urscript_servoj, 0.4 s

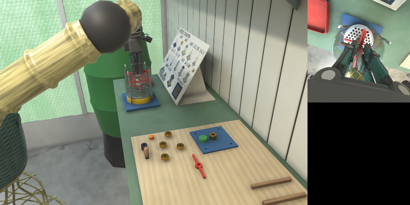R joints 118 14 75 93 -63 -82 79, 701 131 165, 0 0 -100, -10 -99 0, 18. Torso joints 528. Base. Camera 445 -900 555, 26 84 -47, 94 -33 -6
servoj([2.0605, 0.2486, 1.3046, 1.6160, -1.1004, -1.4279, 1.3705])
rq_move(214)
set_torso([0.528])
set_base([0.000, 0.000, 0.0000])

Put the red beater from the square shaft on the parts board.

servoj([2.0721, 0.2483, 1.3074, 1.6095, -1.0888, -1.4364, 1.3648])
rq_move(255)
set_base([0.000, 0.000, 0.0001])
